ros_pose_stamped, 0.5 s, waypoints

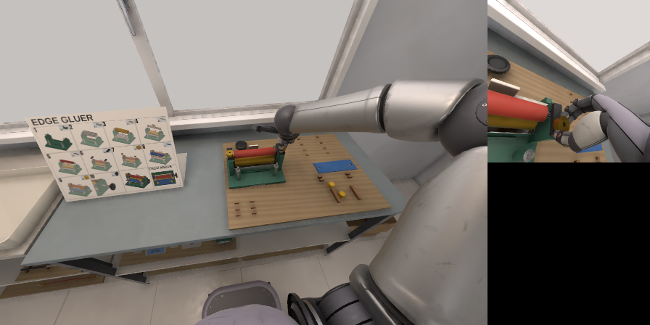R 534 -217 922, -1 1 -100, 81 -58 -1, 19, tips 13 23 104, 21 55 105, 6 54 105, -8 36 47. Base. Head -8 49. Camera 128 -13 1329, 65 -10 -75, -15 -99 0
pose: {position: {x: 0.5340, y: -0.2169, z: 0.9218}, orientation: {x: -0.890, y: -0.456, z: 0.002, w: 0.005}}
gripper: {position: 0.0185}
thumb: {thumb_x: 0.0128, thumb_y: 0.0232, thumb_z: 0.1042}
index: {index_x: 0.0205, index_y: 0.0547, index_z: 0.1049}
middle: {middle_x: 0.0056, middle_y: 0.0539, middle_z: 0.1047}
ring: {ring_x: -0.0083, ring_y: 0.0364, ring_z: 0.0470}
base: {forward: 0.0000, left: 0.0000, turn_left: 0.000}
head: {pan: -0.148, tilt: 0.849}

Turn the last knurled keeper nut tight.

pose: {position: {x: 0.5356, y: -0.2153, z: 0.9219}, orientation: {x: -0.975, y: -0.223, z: 0.000, w: 0.001}}
gripper: {position: 0.0168}
thumb: {thumb_x: 0.0135, thumb_y: 0.0224, thumb_z: 0.1043}
index: {index_x: 0.0204, index_y: 0.0551, index_z: 0.1048}
middle: {middle_x: 0.0054, middle_y: 0.0544, middle_z: 0.1046}
ring: {ring_x: -0.0083, ring_y: 0.0358, ring_z: 0.0468}
base: {forward: -0.0001, left: 0.0001, turn_left: 0.000}
